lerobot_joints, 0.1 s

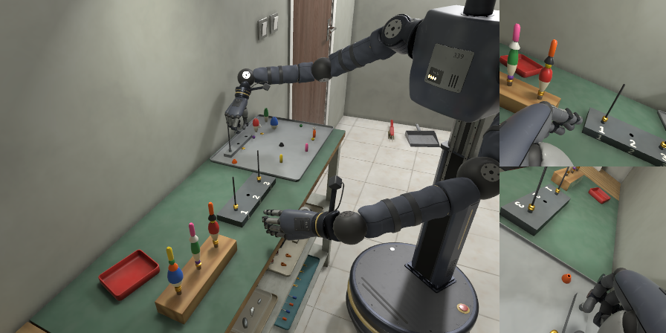R joints 28 53 -8 53 86 -72 -62, 536 -545 82, -1 8 -100, 84 54 4, 12, tips 18 28 107, 18 66 108, 7 43 74, -10 40 66, -21 39 60. L joints 55 15 -57 40 121 -49 -19, 665 14 111, -30 -79 -54, -92 38 -4, 96, tips 15 12 123, 21 -106 124, 4 -106 125, -12 -107 122, -28 -104 102. Torso joints 803. Base. Camera 1077 660 755, -36 -76 -54, -89 46 -5
{"right_j1.pos": 28.5, "right_j2.pos": 53.4, "right_j3.pos": -8.0, "right_j4.pos": 53.4, "right_j5.pos": 86.1, "right_j6.pos": -72.4, "right_j7.pos": -62.0, "right_grip.pos": 12, "right_thumb_x.pos": 17.6, "right_thumb_y.pos": 27.7, "right_thumb_z.pos": 106.7, "right_index_x.pos": 17.5, "right_index_y.pos": 66.0, "right_index_z.pos": 108.4, "right_middle_x.pos": 6.6, "right_middle_y.pos": 43.4, "right_middle_z.pos": 74.1, "right_ring_x.pos": -9.6, "right_ring_y.pos": 40.0, "right_ring_z.pos": 66.0, "right_little_x.pos": -21.0, "right_little_y.pos": 39.2, "right_little_z.pos": 59.7, "left_j1.pos": 55.1, "left_j2.pos": 15.4, "left_j3.pos": -56.6, "left_j4.pos": 40.0, "left_j5.pos": 120.7, "left_j6.pos": -49.5, "left_j7.pos": -18.7, "left_grip.pos": 100, "left_thumb_x.pos": 15.1, "left_thumb_y.pos": 12.0, "left_thumb_z.pos": 123.1, "left_index_x.pos": 21.1, "left_index_y.pos": -105.7, "left_index_z.pos": 124.2, "left_middle_x.pos": 4.0, "left_middle_y.pos": -106.2, "left_middle_z.pos": 125.3, "left_ring_x.pos": -12.5, "left_ring_y.pos": -106.9, "left_ring_z.pos": 121.5, "left_little_x.pos": -28.1, "left_little_y.pos": -104.4, "left_little_z.pos": 102.2, "t1.pos": 803.3, "forward.pos": 0.0, "left.pos": 0.0, "turn_left.pos": 0.0}

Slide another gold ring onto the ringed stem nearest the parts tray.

{"right_j1.pos": 28.5, "right_j2.pos": 50.7, "right_j3.pos": -8.4, "right_j4.pos": 48.7, "right_j5.pos": 85.4, "right_j6.pos": -69.9, "right_j7.pos": -66.3, "right_grip.pos": 12, "right_thumb_x.pos": 17.6, "right_thumb_y.pos": 27.3, "right_thumb_z.pos": 106.6, "right_index_x.pos": 17.6, "right_index_y.pos": 66.8, "right_index_z.pos": 108.5, "right_middle_x.pos": 6.6, "right_middle_y.pos": 43.4, "right_middle_z.pos": 73.5, "right_ring_x.pos": -9.6, "right_ring_y.pos": 40.0, "right_ring_z.pos": 66.0, "right_little_x.pos": -21.0, "right_little_y.pos": 39.5, "right_little_z.pos": 59.9, "left_j1.pos": 55.0, "left_j2.pos": 15.5, "left_j3.pos": -56.6, "left_j4.pos": 40.4, "left_j5.pos": 120.6, "left_j6.pos": -49.4, "left_j7.pos": -18.5, "left_grip.pos": 100, "left_thumb_x.pos": 15.1, "left_thumb_y.pos": 12.0, "left_thumb_z.pos": 123.1, "left_index_x.pos": 21.1, "left_index_y.pos": -105.7, "left_index_z.pos": 124.2, "left_middle_x.pos": 4.0, "left_middle_y.pos": -106.2, "left_middle_z.pos": 125.3, "left_ring_x.pos": -12.5, "left_ring_y.pos": -106.9, "left_ring_z.pos": 121.5, "left_little_x.pos": -28.1, "left_little_y.pos": -104.4, "left_little_z.pos": 102.2, "t1.pos": 803.3, "forward.pos": 0.0, "left.pos": -0.1, "turn_left.pos": 0.0}
